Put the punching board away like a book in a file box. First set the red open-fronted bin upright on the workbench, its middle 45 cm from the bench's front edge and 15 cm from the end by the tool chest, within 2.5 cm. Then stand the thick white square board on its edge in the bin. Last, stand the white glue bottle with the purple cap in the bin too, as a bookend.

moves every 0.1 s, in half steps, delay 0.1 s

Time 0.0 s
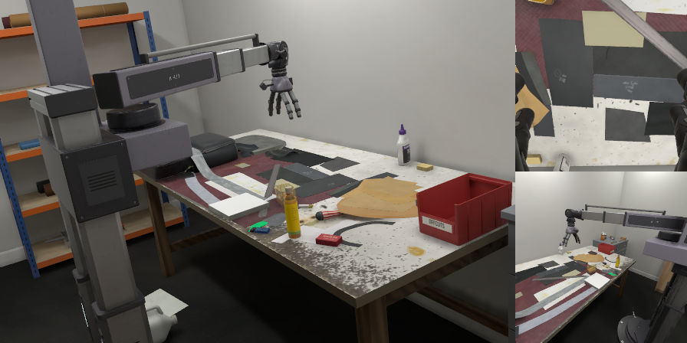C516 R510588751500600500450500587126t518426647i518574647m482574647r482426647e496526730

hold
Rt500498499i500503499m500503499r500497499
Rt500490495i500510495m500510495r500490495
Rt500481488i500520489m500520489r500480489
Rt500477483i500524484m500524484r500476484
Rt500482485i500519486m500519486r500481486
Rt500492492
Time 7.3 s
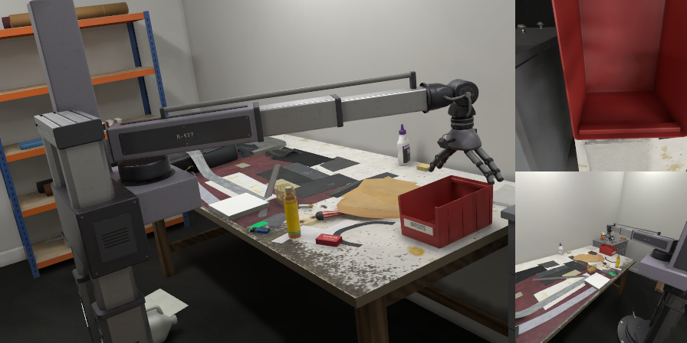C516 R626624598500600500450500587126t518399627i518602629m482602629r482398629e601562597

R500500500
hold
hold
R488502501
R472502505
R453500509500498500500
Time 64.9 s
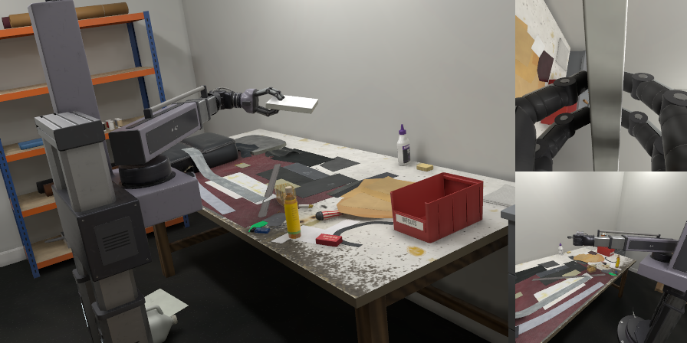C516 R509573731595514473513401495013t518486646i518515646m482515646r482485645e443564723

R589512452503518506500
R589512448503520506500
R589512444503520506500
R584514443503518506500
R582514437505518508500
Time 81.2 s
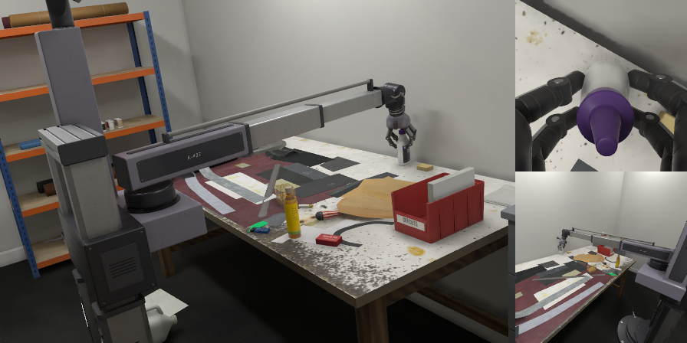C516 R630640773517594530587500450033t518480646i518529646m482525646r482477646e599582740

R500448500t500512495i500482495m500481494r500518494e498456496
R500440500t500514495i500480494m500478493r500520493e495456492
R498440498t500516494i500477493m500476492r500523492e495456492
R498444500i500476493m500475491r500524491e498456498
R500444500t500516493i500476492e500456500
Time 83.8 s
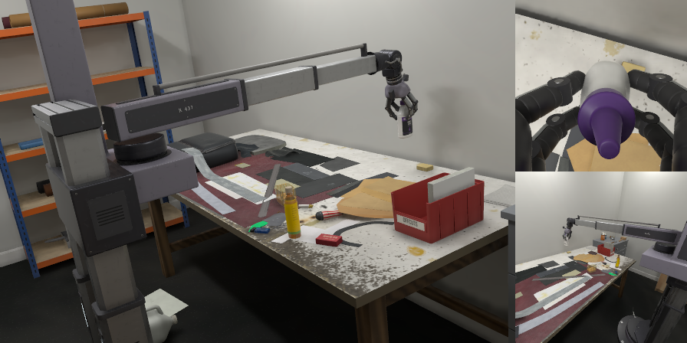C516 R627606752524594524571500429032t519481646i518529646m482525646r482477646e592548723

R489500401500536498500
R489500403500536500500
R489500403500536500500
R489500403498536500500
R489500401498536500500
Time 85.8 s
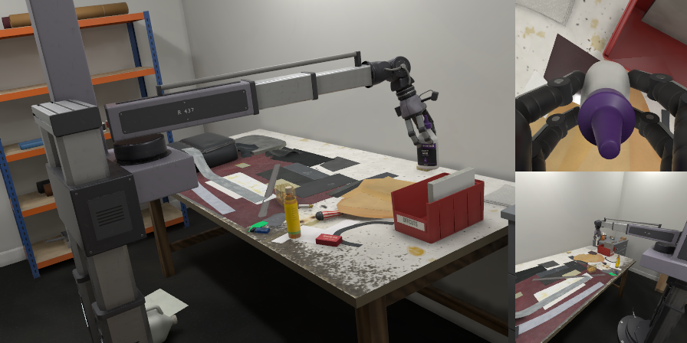C516 R616606644529594482446501416032t519481646i518529646m482525646r482477646e574548647

R492500404500534500500
R491500402500536500500
R492500408498534500500
R491500420498530500500
R493500438500522500500
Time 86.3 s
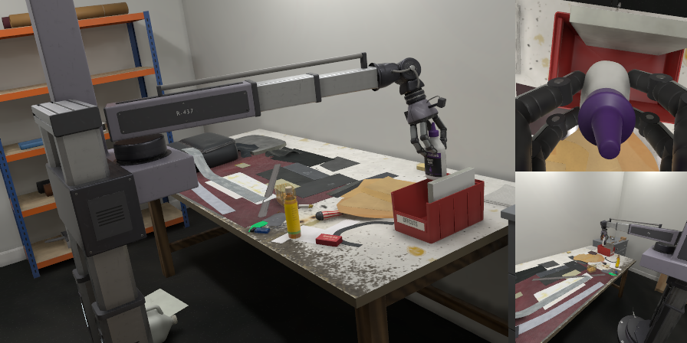C516 R613606618521594474421501439032t519481646i518529646m482525646r482477646e576548629

R495500454500516500500
R497498476500510502500
hold
hold
R500500500
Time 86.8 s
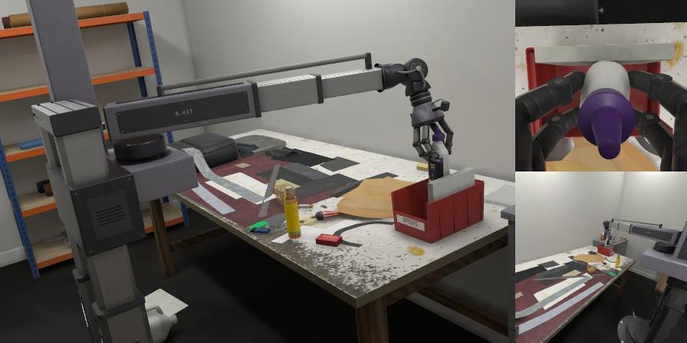C516 R612606607517594471414500450032t519481646i518529646m482525646r482477646e577548621

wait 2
R500502500
R500512500e498514502
R500526500e498528502
R500538500e498538500
R500550500e500542498
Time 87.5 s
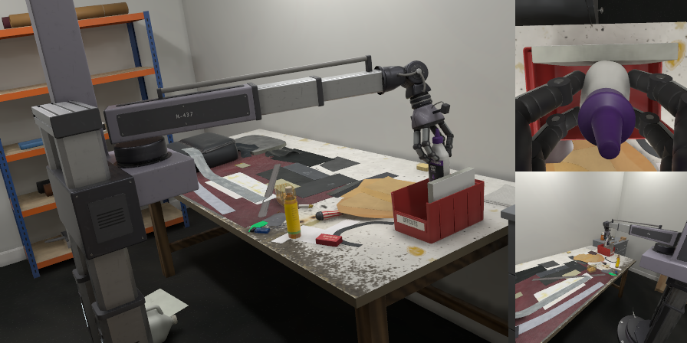C516 R612609607517594471414500450032t519481646i518529646m482525646r482477646e577551621

R498556500e502544496
R498556500e500544498
R500552500e498544500
R500552500e500542500
R500552500e498542500
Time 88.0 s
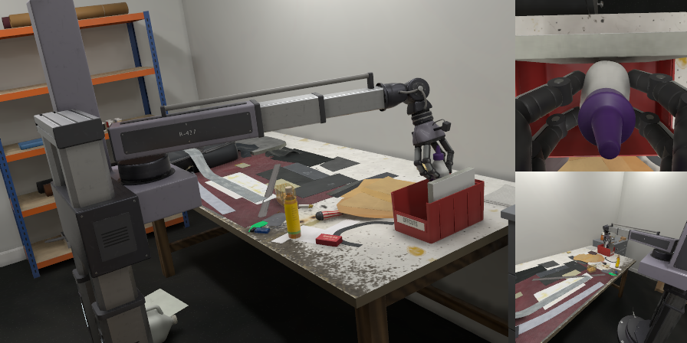C516 R612621607516595472414500450032t519481646i518529646m482525646r482477646e577563620

R500552500e498544500
R500552500e498544500
R500552500e498544500
R498548500e498542502
R498540500e494544505
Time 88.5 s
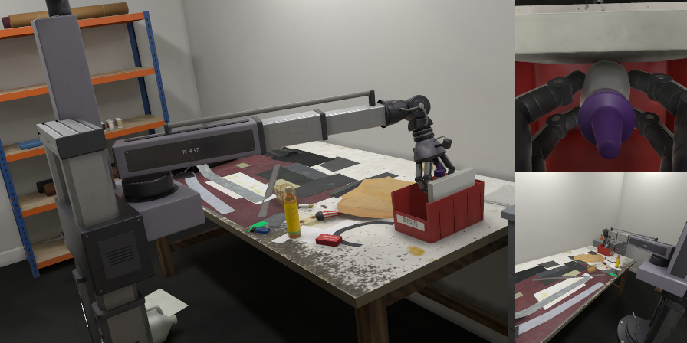C516 R612634607517595472414500450032t519481646i518529646m482525646r482477646e577575620

R500526502498500498500e496530504
Re498512502
R500500500
hold
hold
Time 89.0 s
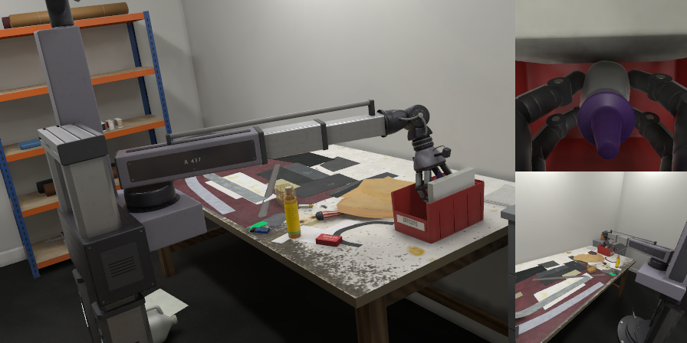C516 R612639607517594471414500450032t519481646i518529646m482525646r482477646e577582621

Rt500510497i500484496m500483495r500516495
Rt500502499i500496499m500496499r500504499
Rt500499500i500501500m500501500r500499500
Rt500499500i500501500m500501500r500499500
Rt500499500i500502500m500502500r500499500
Rt500498500i500502500m500502500r500498500
Rt500491500i500507500m500507500r500493500
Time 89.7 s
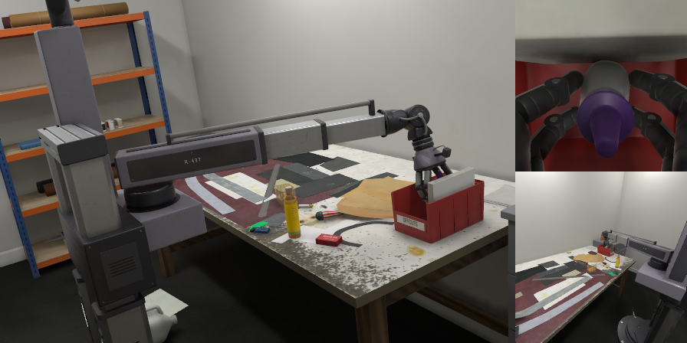C516 R612639607517594471414500450037t519478646i518531646m482528647r482475647e577582621

Rt500485500i500511500m500511500r500488500
Ri500508500m500508500r500490500
Ri500503500m500504500
Ri500499500
Ri500497500
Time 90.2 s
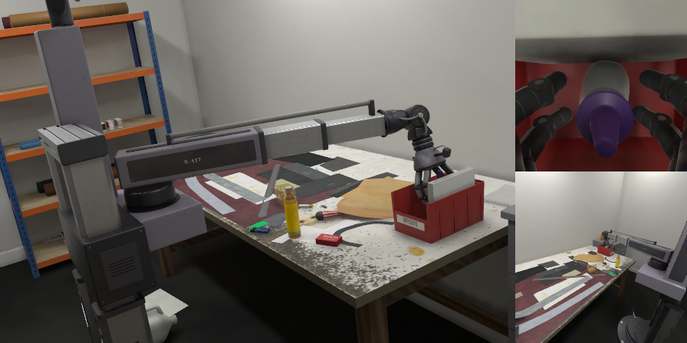C516 R612639607517594471414500450062t519463646i518541646m482537647r482463647e577582621

hold
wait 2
R500492498e500492498
R500478498e500478498
R500462500e498464502
R500448500e496456504
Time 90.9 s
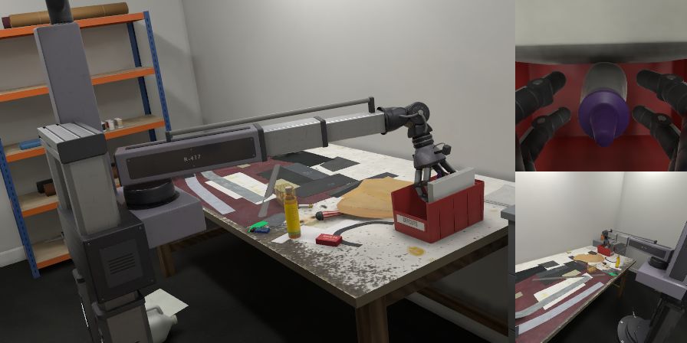C516 R612636607517594471414500450059t519463646i518538646m482537647r482463647e577579621

R500442500e497456506
R500444500e496456504
R500446500e498458502
R500448500e500456500
R500446500e498456500
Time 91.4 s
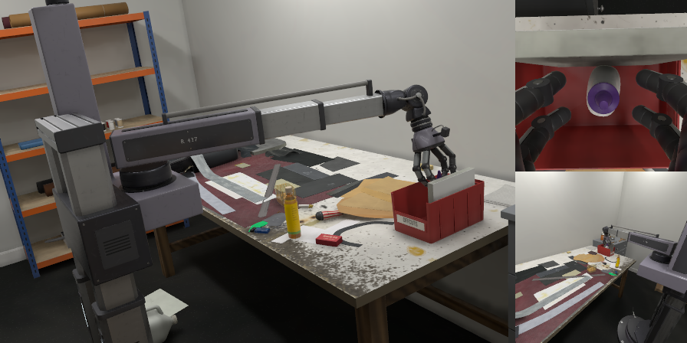C516 R612623607518593470414500450059t519463646i518538646m482537647r482463647e576567622

R500444500e498456502
R500446500e498456502
R500452500e502456498
R500466500e503464494
hold
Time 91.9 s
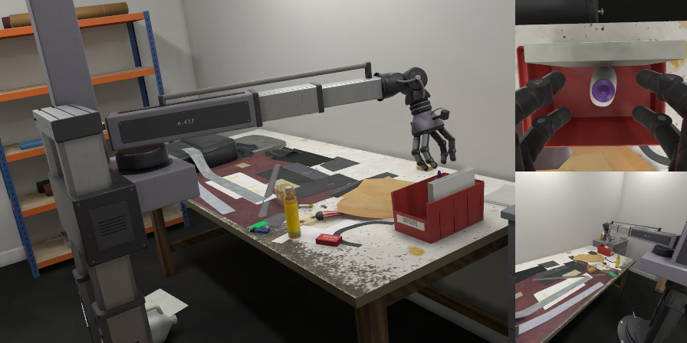C516 R612611607518594470414500450059t519463646i518538646m482537647r482463647e577554621

hold
hold
hold
R498500502t500499500m500501500r500499500
R494500515500498500500t500494500i500506500m500507500r500494500
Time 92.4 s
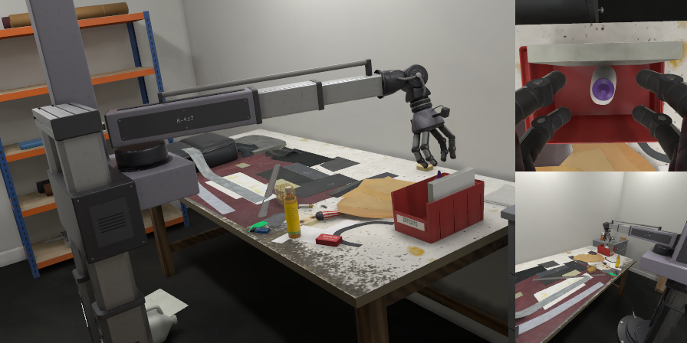C516 R612610607517594471414500450059t519463646i518538646m482537647r482463647e577552621

R485500532500494500500t500488500i500511500m500512500r500488500
R475500551500492500500t500484500i500516500m500516500r500484500
R467500566500490500500t500483500i500517500m500517500r500482500
R460500577500488500500t500483500i500518500m500518500r500482500
R455500583500486500500i500514500m500514500r500486500
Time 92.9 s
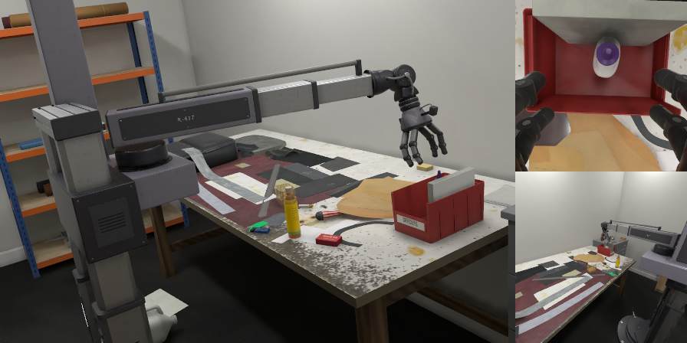C516 R606610620519594472417500444098t519442647i518557647m482557647r482443647e571552629

R449500586500486500500t500491500
R447500586500486500500
R446500580500486500500t500499500
R444500578500486500500
R445502572502488500500
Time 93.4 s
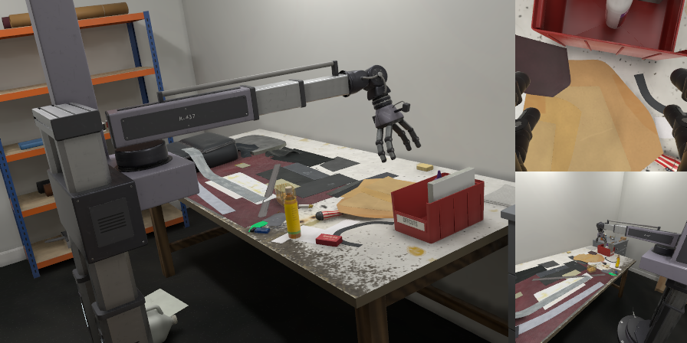C516 R592610643523594474426500433121t519431647i518568647m482568647r482432647e556552648

R450502562502490502500
R461502546500490502500
R472500535500492500500
R486500520
R496500504
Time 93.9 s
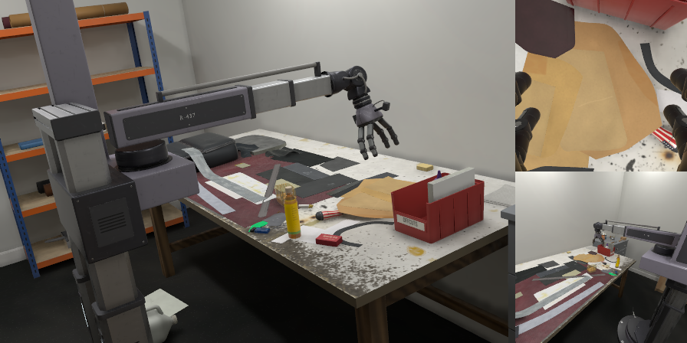C516 R581610657525594477432500427120t519432647i518568647m482568647r482432647e544552660

hold
hold
hold
hold
hold
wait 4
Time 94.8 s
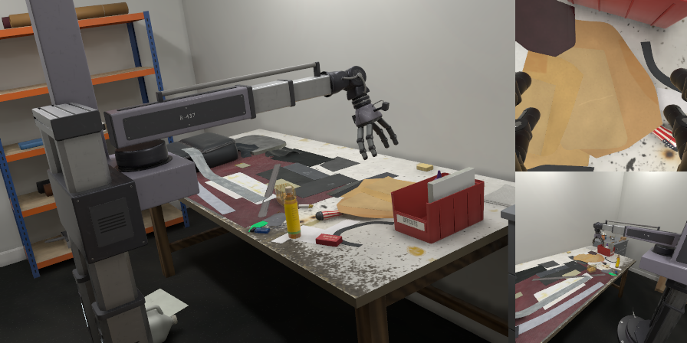C516 R581610657525594477432500427120t519432647i518568647m482568647r482432647e543552660

hold
hold
hold
hold
hold
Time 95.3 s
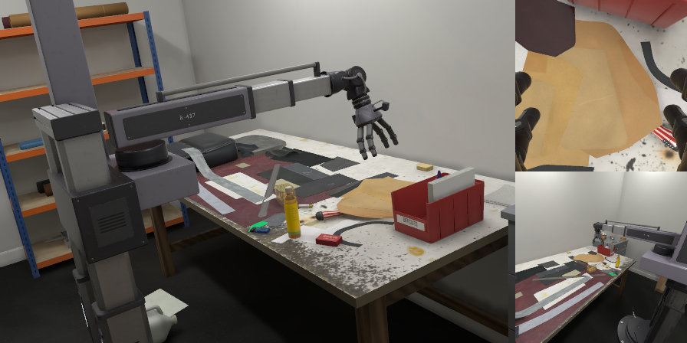C516 R581610657525594477432500427120t519432647i518568647m482568647r482432647e543552660

done
